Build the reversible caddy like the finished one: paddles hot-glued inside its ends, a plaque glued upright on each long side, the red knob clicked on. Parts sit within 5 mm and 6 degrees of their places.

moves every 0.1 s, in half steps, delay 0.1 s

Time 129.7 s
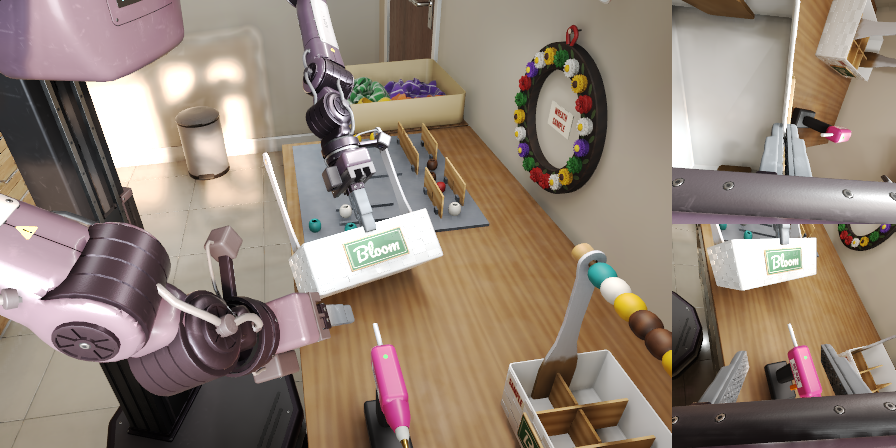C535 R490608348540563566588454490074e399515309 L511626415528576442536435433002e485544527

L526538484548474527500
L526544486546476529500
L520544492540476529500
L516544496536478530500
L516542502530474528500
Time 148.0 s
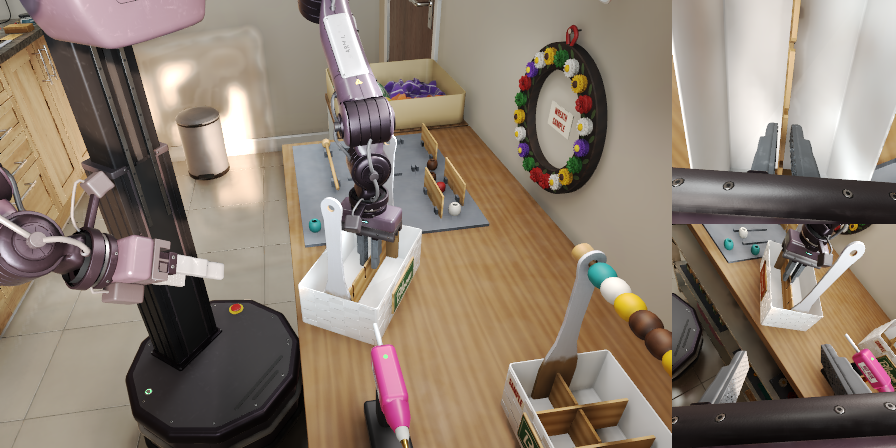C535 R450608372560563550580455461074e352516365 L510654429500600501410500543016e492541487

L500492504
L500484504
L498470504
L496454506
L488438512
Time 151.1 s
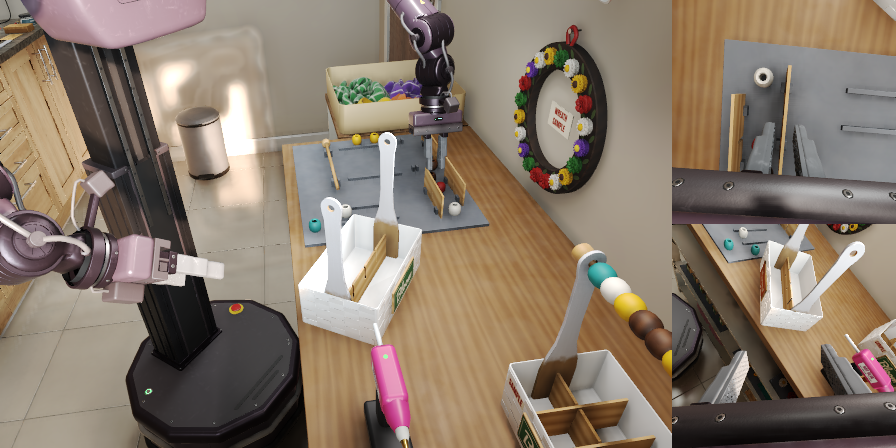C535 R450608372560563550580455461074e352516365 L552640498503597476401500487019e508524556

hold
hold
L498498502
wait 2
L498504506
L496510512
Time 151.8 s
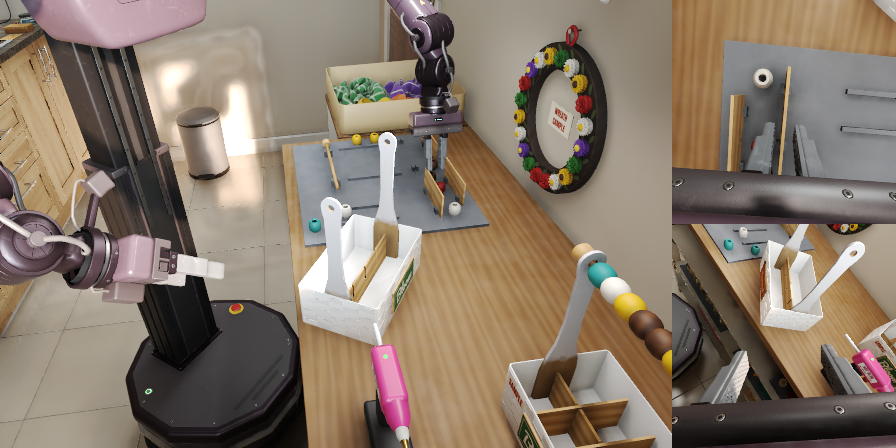C535 R450608372560563550580455461074e352516365 L552641498503597476401500487019e508524555

L494520520
L494526526
L494530524
L496528518
L496526512
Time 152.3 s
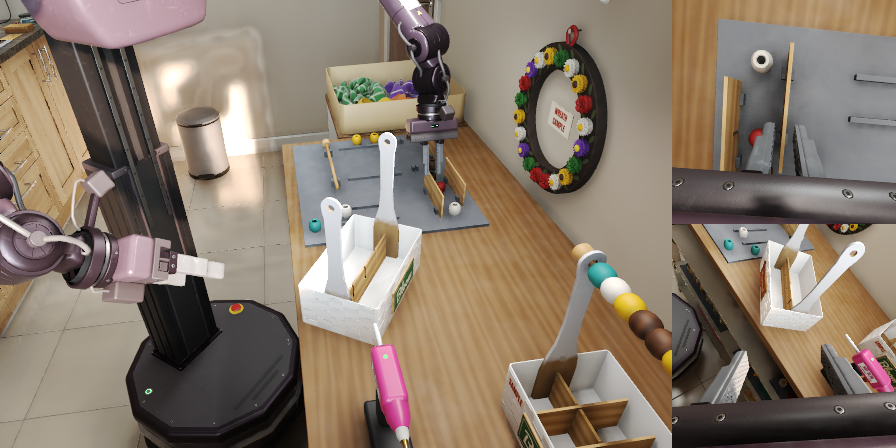C535 R450608372560563550580455461074e352516365 L551649504503597476401500487019e507528556

L498522508
L496516508
L498510504
L498504502
hold
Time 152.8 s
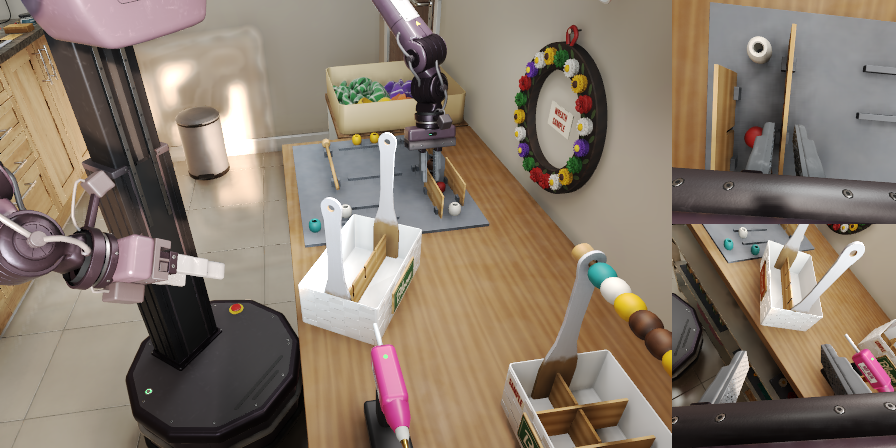C535 R450608372560563550580455461074e352516365 L551652504503597476401500487019e507530554

L498498502500500500481
hold
hold
hold
hold
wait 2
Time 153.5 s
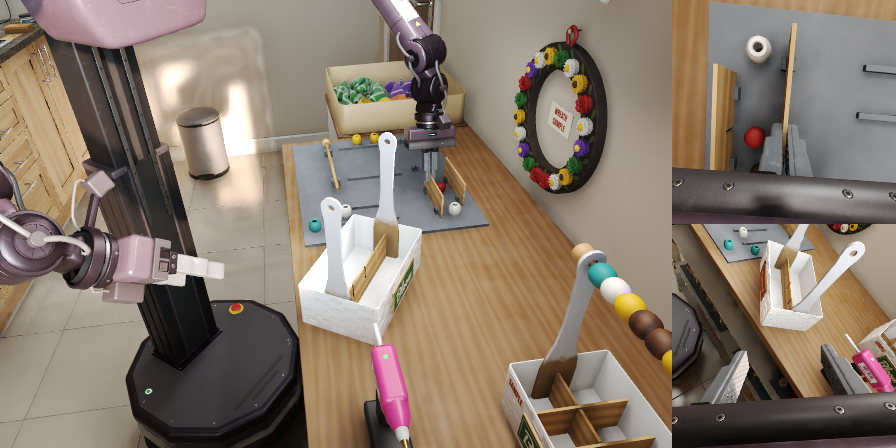C535 R450608372560563550580455461074e352516365 L551652505503597476401500487003e507530554

hold
L498494502
L498490502e504490496
L498482502
L496470500
L484454500
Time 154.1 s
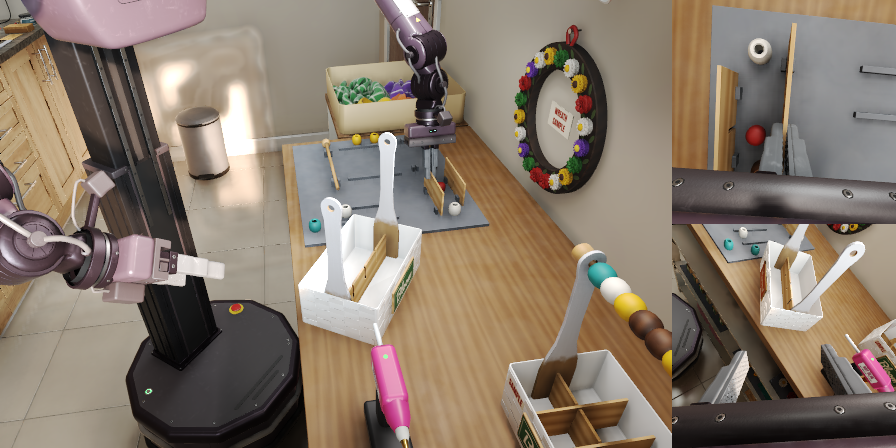C535 R450608372560563550580455461074e352516365 L550647505503597477401500487003e508527556

L466440496500502502500
L442432489500504504500
L422432479500504508500
L408438467500502512500
L401444455502500516500
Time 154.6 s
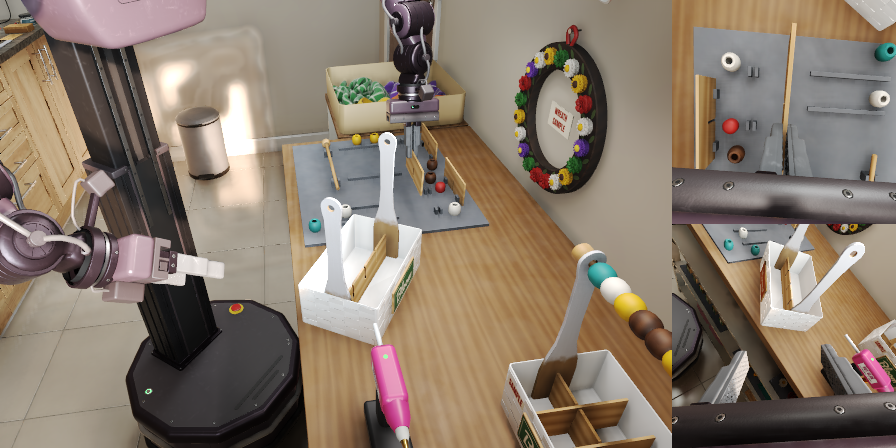C535 R450608372560563550580454461074e352516365 L530630499496597477401493489003e504518567

L401452447504498518500
L403460437504496518500
L407466429504492516500e523496456
L415470421506488512500e527502442
L425476413506484508500e527512432
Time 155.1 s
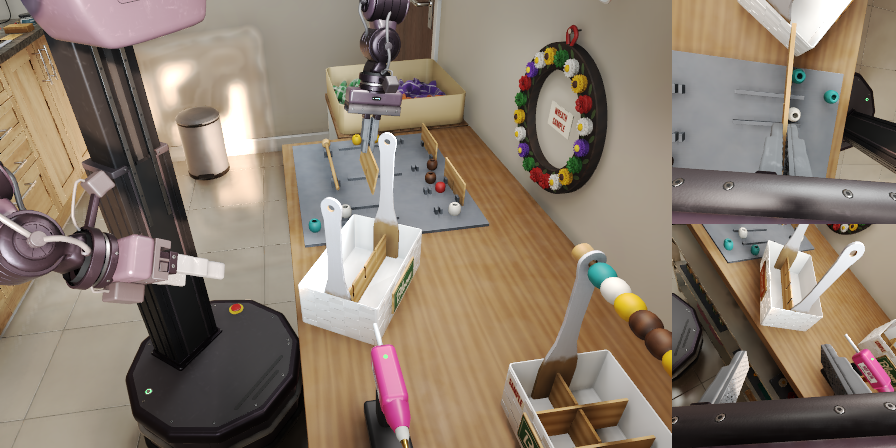C535 R450608372560563550580455461074e352516365 L508620481485597480403481482003e508517560

L431482407504478504500e527514418
L447486399504472496500
L461492393504468490500
L476502388504462484500
L488510388502460482500
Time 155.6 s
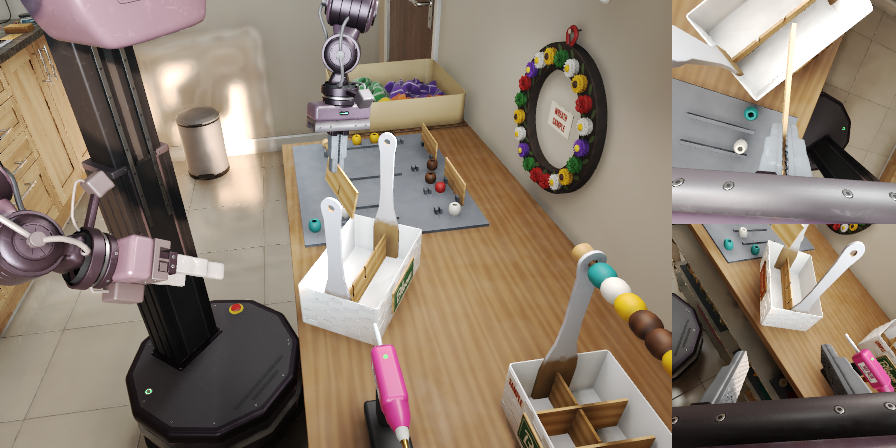C535 R450608372560563550580455461074e352516365 L494618449498598482413489452003e513522532

L496518386500460480500
L502526390500462482500
L507534398498470486500
L509538410498476488500
L507532436498484492500
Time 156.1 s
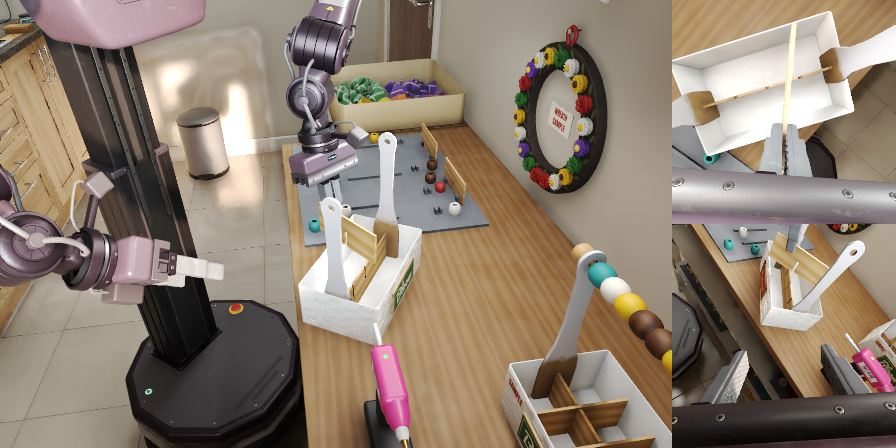C535 R450608372560563550580455461074e352516365 L495626422515598484429500429003e504530499

L503520462498492496500
L504510484
hold
hold
hold
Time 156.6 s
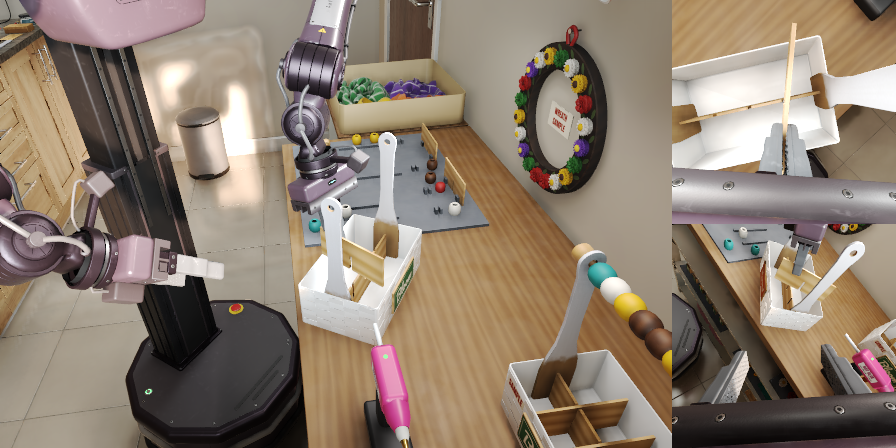C535 R450608372560563550580455461074e351516365 L496629416518597484432500427003e501532494

hold
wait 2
L500498504500498500500
hold
hold
L498502504
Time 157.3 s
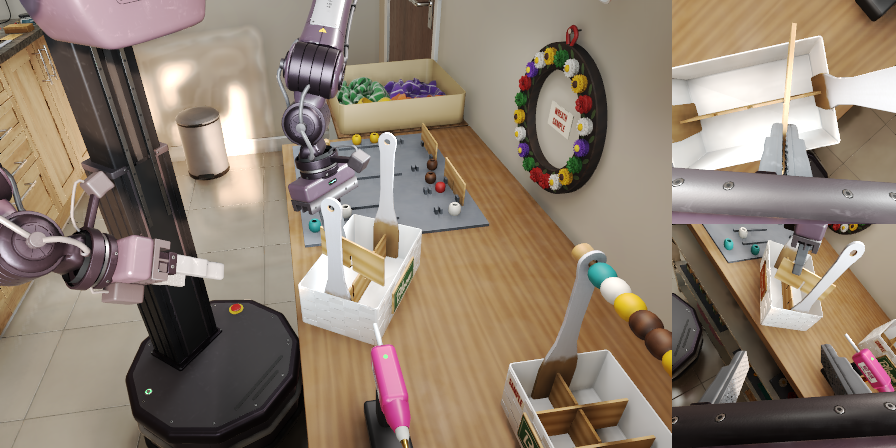C535 R450608372560563550580455461074e352516365 L496629416518597484432500426003e501532494

L498508504
L500516502500498500500
L500522502500494500500
L498520500498488500500
L496518498498480500500
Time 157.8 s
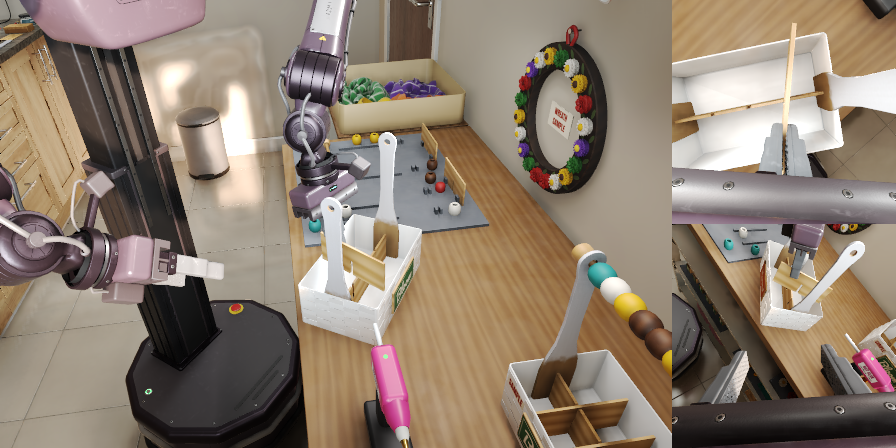C535 R450608372560563550580455461074e352516365 L496634416518597485436500423003e499535493

L496516498500476500500
L496514498500476500500
L494514498500478500500
L496516500500482498500
L496520502500488498500
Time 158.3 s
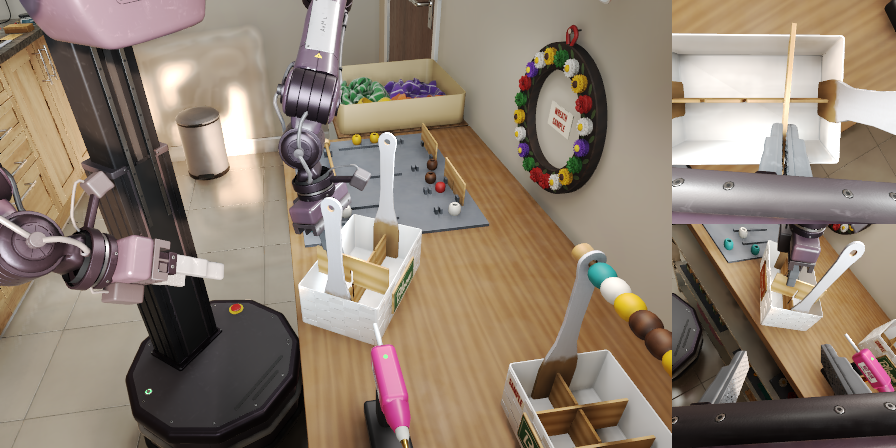C535 R450608372560563550580455461074e352516365 L495638414521597489452500412003e494540489

L500522502500492500500
L500524502
L500526502
L500524502
L498522502
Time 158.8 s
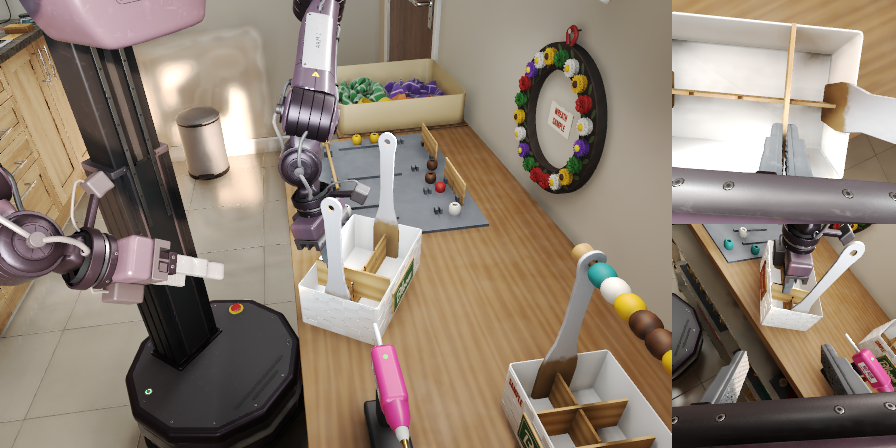C535 R450608372560563550580455461074e352516365 L495646414522597490457501410003e490543487

L498524504
L500526504
L498522504
L498516504
L500508502
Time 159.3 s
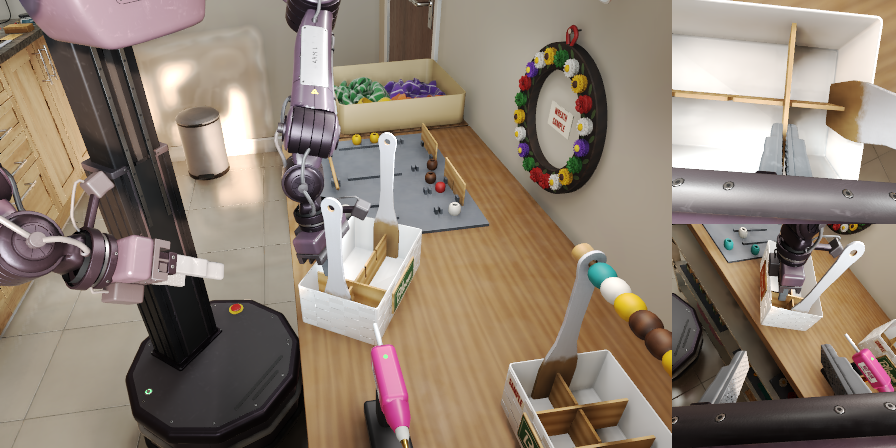C535 R450608372560563550580455461074e352516365 L494653414521597490457500410003e487546486

L500504502
hold
hold
L500500504498500500513
hold
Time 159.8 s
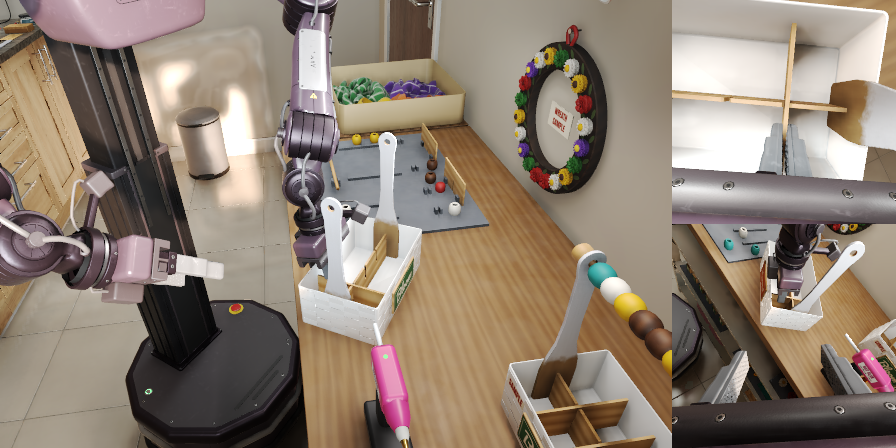C535 R450608372560563550580455461074e352516365 L494653414521597490457500410003e487547486

hold
hold
hold
hold
hold
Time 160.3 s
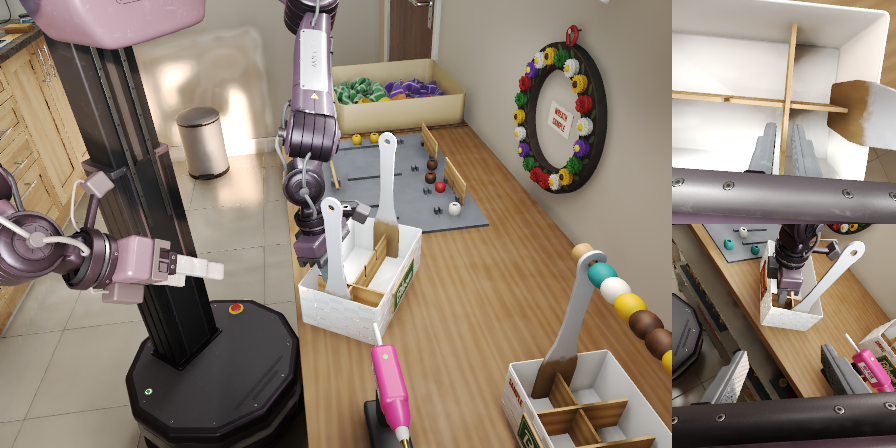C535 R450608372560563550580455461074e352516365 L495654414521597490457500410016e487547486

L498498504
L498494504
L498486504
L500470504
L502450506
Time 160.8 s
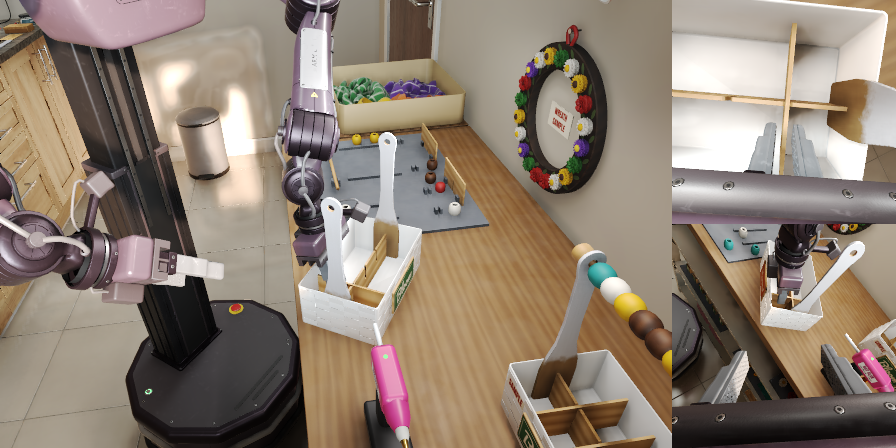C535 R450608372560563550580455461074e352516365 L494652414521597490457500410016e489545487

L502436520500502500503e536466516
L505430542502506500500
L511434570502510500500
L515442594500512502500
L521450608502518502500
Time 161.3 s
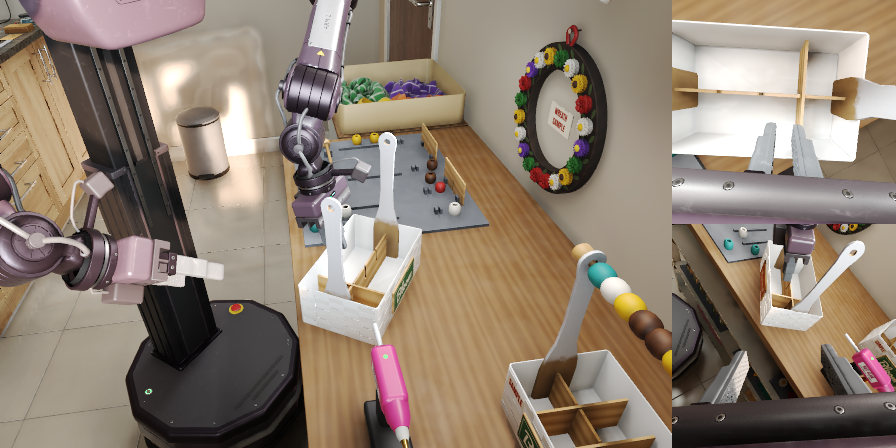C535 R450608372560563550580455461074e352516365 L496634425521597489452500412018e504535502

L528458612502522500500
L536466612502528500500
L544474609502534500500
L555484601502540500500
L569494593500546500500
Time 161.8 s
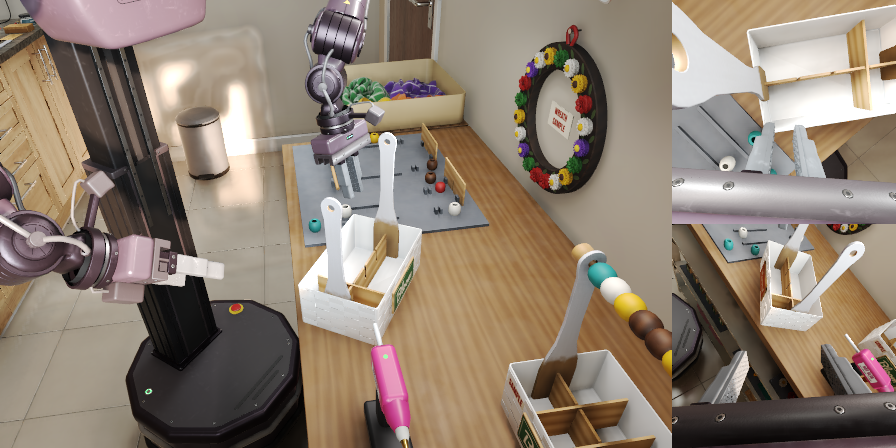C535 R450608372560563550580455461074e352516365 L506625455518597485430501428019e513525535

L579504581500550500500e493466590
L591512571500554498500e491472564
L597518563498552498500e493480540
L599522559498548500500e494490524
L599522561498538500500
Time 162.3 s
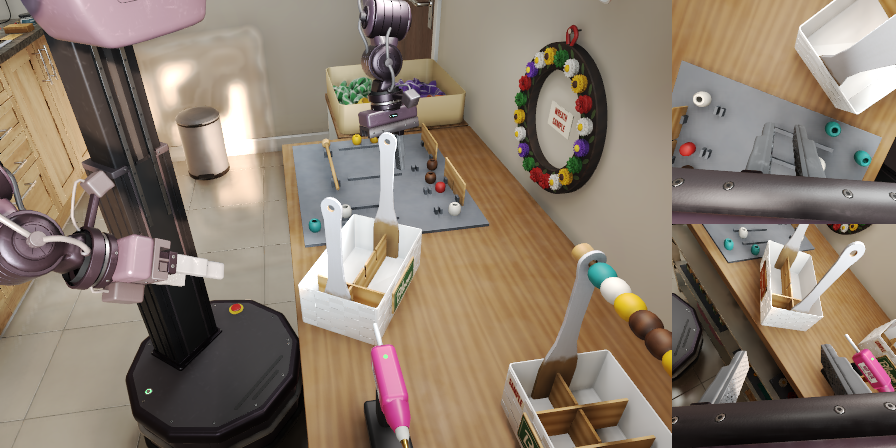C535 R450608372560563550580455461074e352516365 L531628475509597478405502469019e511518552

L593524569500526500500
L589524575500516502500
L583526581500508502500
L573528585
L561530585500500500500
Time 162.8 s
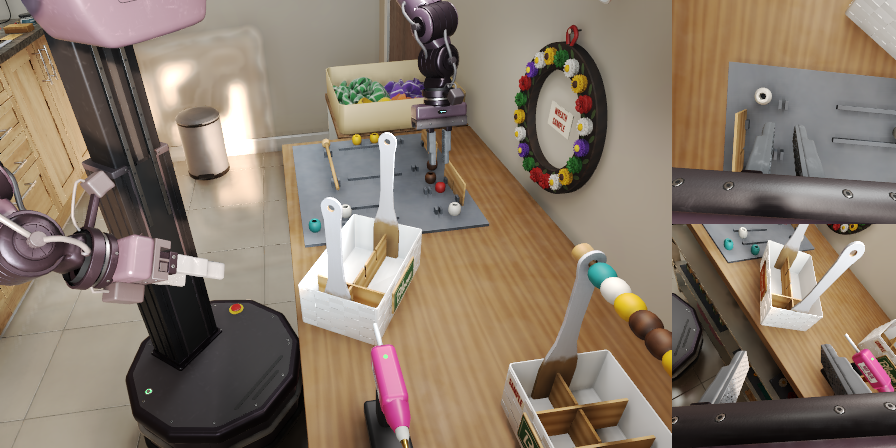C535 R450608372560563550580455461074e352515365 L559636498503597476401500487019e510521552

L547524573
L531516554500500500500
L516510530
L504504512
hold
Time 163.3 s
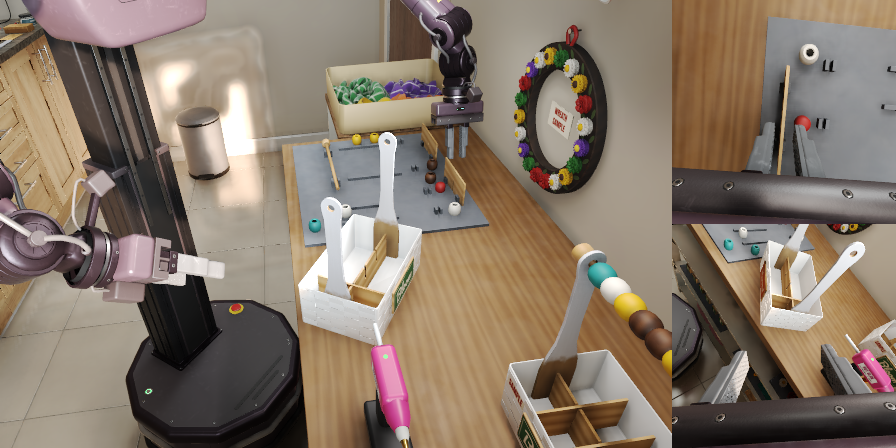C535 R450608372560563550580455461074e352515365 L567641510503597476401499487019e510524551

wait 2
L498498500
L496498500
hold
L498498500
L498498500
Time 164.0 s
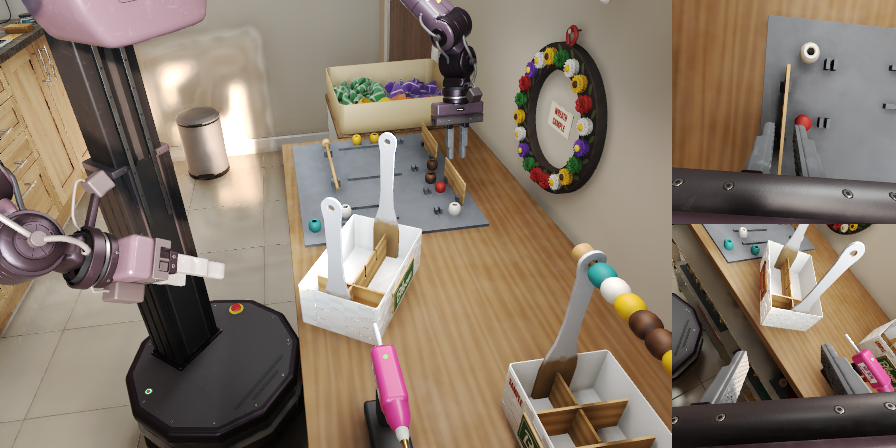C535 R450608372560563550580455461074e352515365 L567640510503597476401500487019e510524551

hold
hold
L498504506
L496510512
L494520518
L494528522
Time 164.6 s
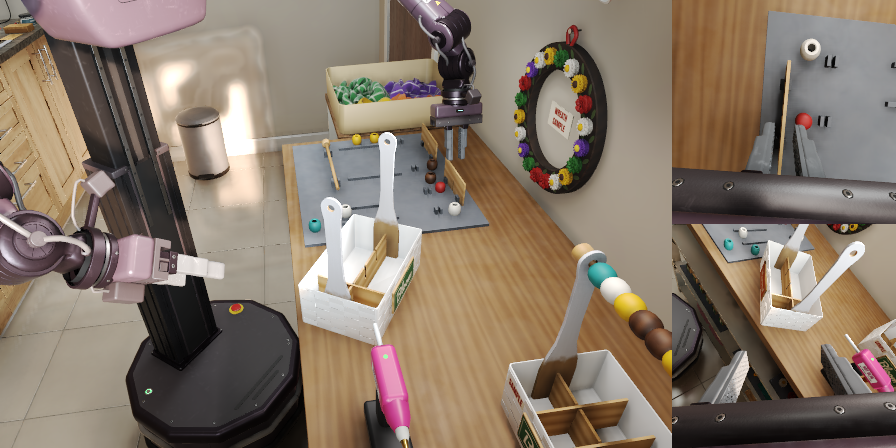C535 R450608372560563550580455461074e352515365 L566643512503597476401500487019e509526551

L496530520
L496528516
L496524512
L496522508
L498516506
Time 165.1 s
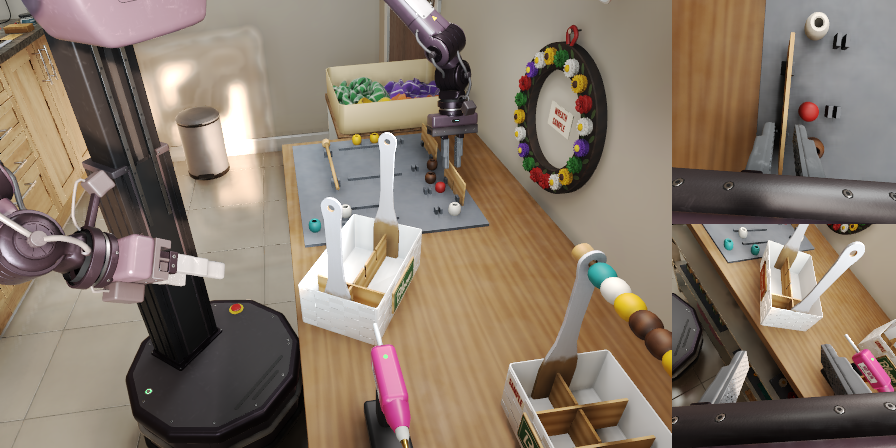C535 R450608372560563550580455461074e352515365 L566651516503597476401500487019e509531549

L498508504
L498502502
hold
L498498502
L498498502500502500481
hold
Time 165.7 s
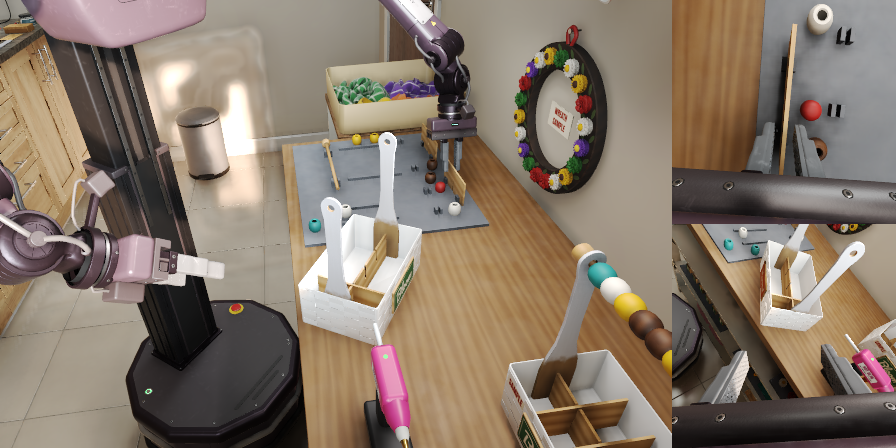C535 R450608372560563550580455461074e352515365 L566652517503597476401500487019e508532548

hold
hold
hold
hold
hold
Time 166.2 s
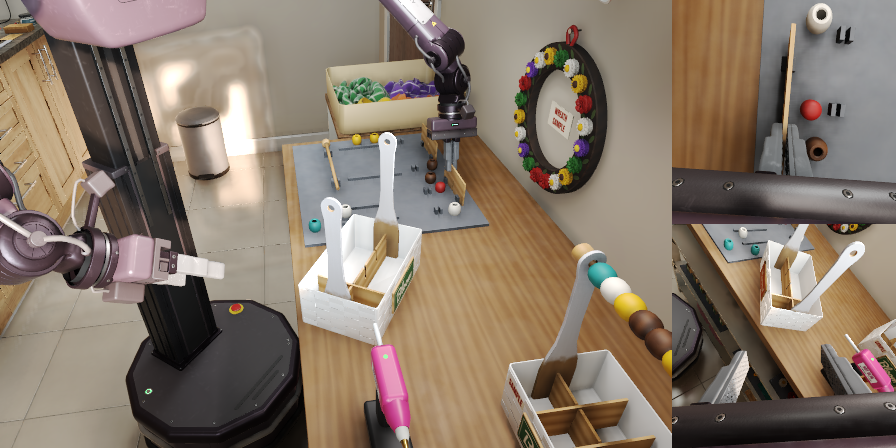C535 R450608372560563550580455461074e352515365 L566652516503597476401500488003e508532548

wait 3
L498496500
L498490500
L498480502
L494472500
L484458494500498500500
L468448484
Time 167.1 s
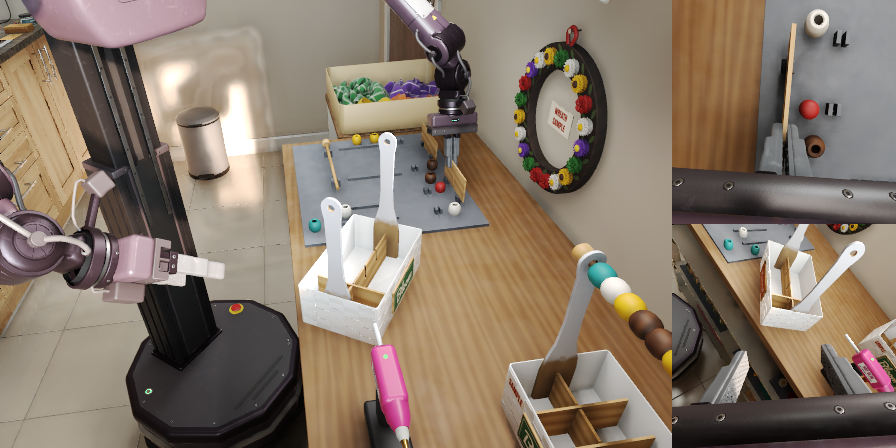C535 R450608372560563550580455461074e352515365 L564646516503597476401500487003e509527553

L446442471500496500500
L425440457500496502500
L413442449502498502500e488462536
L407448447502498502500e494470522
L403452443502500504500e494480516
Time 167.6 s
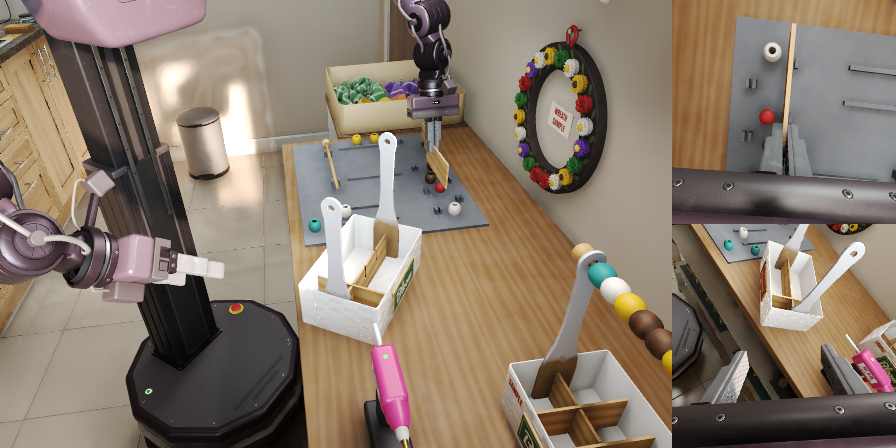C535 R450608372560563550580455461074e352516365 L547632505503597477401500484003e505516566

L403454443504502504500
L403458443504502504500
L405462439504502504500
L405466435506502504500
L409470431506502504500
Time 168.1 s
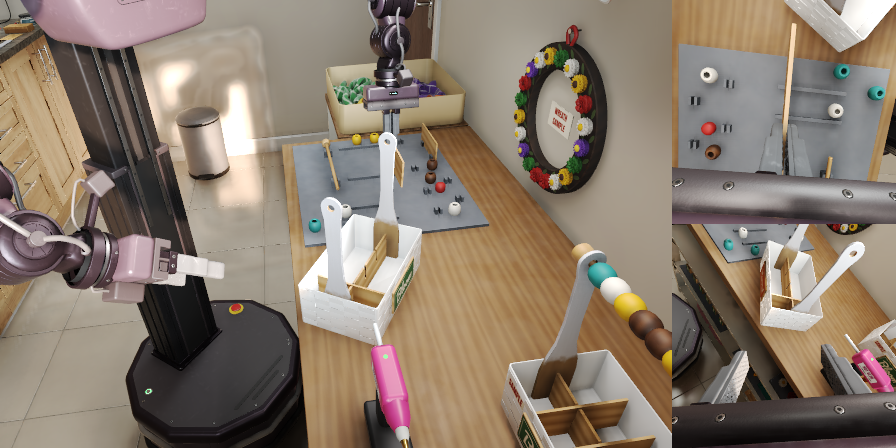C535 R450608372560563550580454461074e351516365 L518619487500598482401497485003e507514563

L413476425504498504500e529500428
L419480417502490502500e529504414
L431486409502480500500e527512398
L443492403500472498500e520516390
L461500397498460496500e510522384
